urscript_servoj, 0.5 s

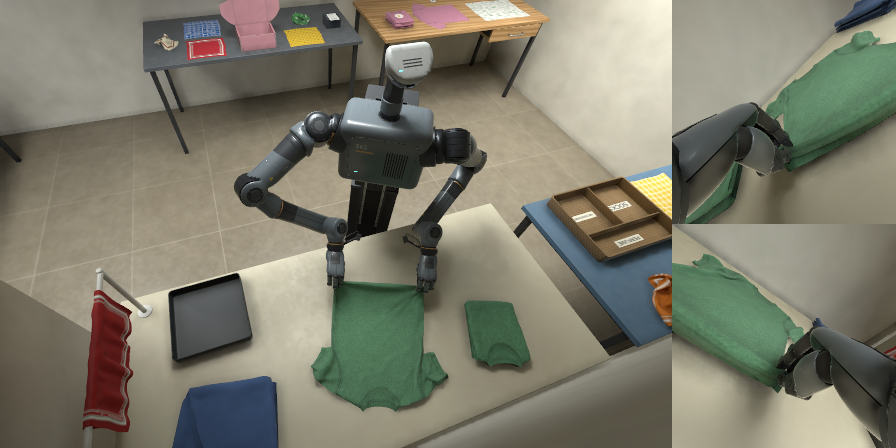R joints 57 49 -124 119 -23 -73 128, 374 -75 71, 20 4 -98, 96 17 21, 0, tips 15 45 121, 24 57 125, 6 58 125, -13 51 121. L joints -44 34 -29 121 -46 -37 75, 324 237 74, 22 3 -98, -96 -17 -22, 0, tips 17 -45 121, 24 -58 125, 6 -57 124, -13 -52 121. Torso joints 799. Base. Camera 951 -14 1252, -58 -8 -81, -20 98 4
servoj([0.9871, 0.8561, -2.1701, 2.0738, -0.3929, -1.2734, 2.2398]) # right
rq_move(255) # right
set_thumb([0.015, 0.045, 0.121]) # right
set_index([0.024, 0.057, 0.125]) # right
set_middle([0.006, 0.058, 0.125]) # right
set_ring([-0.013, 0.051, 0.121]) # right
servoj([-0.7624, 0.6018, -0.5106, 2.1202, -0.8114, -0.6433, 1.3101]) # left
rq_move(255) # left
set_thumb([0.017, -0.045, 0.121]) # left
set_index([0.024, -0.058, 0.125]) # left
set_middle([0.006, -0.057, 0.124]) # left
set_ring([-0.013, -0.052, 0.121]) # left
set_torso([0.799])
set_base([0.000, 0.000, 0.0000])

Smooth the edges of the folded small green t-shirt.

servoj([0.9592, 0.8676, -2.1761, 2.1117, -0.2863, -1.2206, 2.1853]) # right
set_thumb([0.022, 0.076, 0.103]) # right
set_index([0.022, 0.035, 0.114]) # right
set_middle([0.006, 0.045, 0.118]) # right
set_ring([-0.013, 0.052, 0.121]) # right
servoj([-0.7744, 0.6555, -0.5667, 2.1564, -0.6368, -0.7380, 1.2161]) # left
set_thumb([0.023, -0.075, 0.103]) # left
set_index([0.023, -0.035, 0.114]) # left
set_middle([0.006, -0.046, 0.118]) # left
set_base([0.000, 0.000, 0.0002])
